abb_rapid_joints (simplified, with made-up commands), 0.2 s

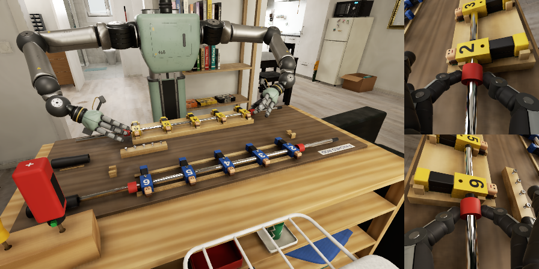R joints 78 86 -105 107 -26 40 109, 458 -288 48, 21 84 -50, 93 -1 38, 22, tips 0 -22 144, 23 78 145, 0 18 146, -23 78 145. L joints 66 85 -91 105 -30 42 108, 462 287 47, 18 -85 -49, -93 2 -36, 22, tips 0 22 144, 23 -78 145, 0 -18 146, -23 -87 141. Torso joints 672. Base. Camera 1250 -247 424, -83 29 -47, 34 94 -2
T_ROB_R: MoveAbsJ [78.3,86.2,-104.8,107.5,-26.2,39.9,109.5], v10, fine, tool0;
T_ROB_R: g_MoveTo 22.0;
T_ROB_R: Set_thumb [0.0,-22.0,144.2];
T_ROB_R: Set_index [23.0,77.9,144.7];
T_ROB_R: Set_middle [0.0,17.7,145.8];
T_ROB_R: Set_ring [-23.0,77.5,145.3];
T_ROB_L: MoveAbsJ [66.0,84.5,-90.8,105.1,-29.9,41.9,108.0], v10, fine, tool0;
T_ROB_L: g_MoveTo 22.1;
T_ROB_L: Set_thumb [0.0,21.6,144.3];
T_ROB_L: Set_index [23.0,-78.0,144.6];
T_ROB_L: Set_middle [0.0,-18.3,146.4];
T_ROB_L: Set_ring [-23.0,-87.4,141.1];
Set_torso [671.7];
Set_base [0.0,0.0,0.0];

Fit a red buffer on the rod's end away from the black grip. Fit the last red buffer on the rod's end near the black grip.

T_ROB_R: MoveAbsJ [78.3,86.3,-104.8,107.6,-26.2,39.9,109.5], v10, fine, tool0;
T_ROB_R: g_MoveTo 7.1;
T_ROB_R: Set_thumb [0.0,-14.6,141.6];
T_ROB_R: Set_index [23.0,78.5,144.9];
T_ROB_R: Set_middle [0.0,5.0,141.7];
T_ROB_R: Set_ring [-23.0,77.2,145.5];
T_ROB_L: MoveAbsJ [66.0,84.5,-90.8,105.1,-29.8,41.9,108.0], v10, fine, tool0;
T_ROB_L: g_MoveTo 7.7;
T_ROB_L: Set_thumb [0.0,11.8,140.8];
T_ROB_L: Set_index [23.0,-77.7,144.7];
T_ROB_L: Set_middle [0.0,-5.1,142.0];
T_ROB_L: Set_ring [-23.0,-89.1,140.6];
